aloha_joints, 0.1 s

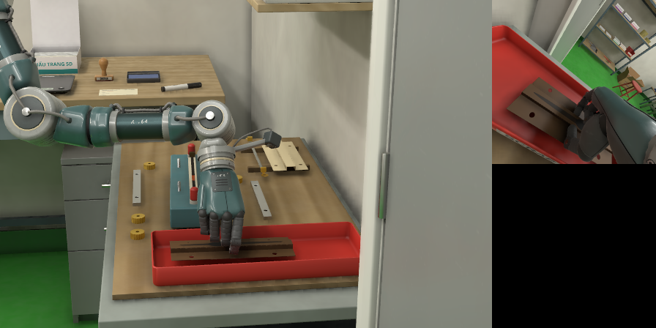R joints 23 29 1 67 -11 -84 77, 529 -513 30, 0 -1 -100, 4 -100 1, 8, tips 17 30 107, 18 62 108, 6 45 62, -10 43 56, -22 41 51. Torso joints 792. Base. Camera 415 -1785 623, 10 94 -32, 99 -11 0
[0.405, 0.502, 0.022, 1.168, -0.193, -1.461, 1.346, 0.09, 0.017, 0.030, 0.107, 0.018, 0.062, 0.108, 0.006, 0.045, 0.062, -0.010, 0.043, 0.056, -0.022, 0.041, 0.051, 0.792, 0.000, 0.000, 0.000]

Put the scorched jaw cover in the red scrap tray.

[0.411, 0.488, 0.017, 1.119, -0.206, -1.427, 1.370, 0.00, 0.017, 0.033, 0.105, 0.019, 0.057, 0.105, 0.006, 0.045, 0.063, -0.010, 0.044, 0.056, -0.022, 0.041, 0.051, 0.792, 0.000, 0.000, 0.000]
